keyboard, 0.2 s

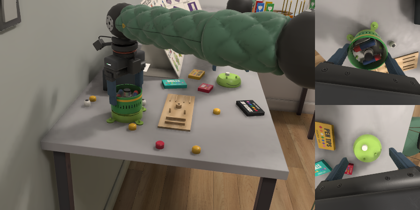R 280 412 1140, 0 100 0, 100 0 3, 108. L -70 406 866, 3 100 3, 66 -4 75, 89. Camera 474, 2 45 89, 100 -4 0

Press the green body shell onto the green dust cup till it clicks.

L> d1 f1 x10
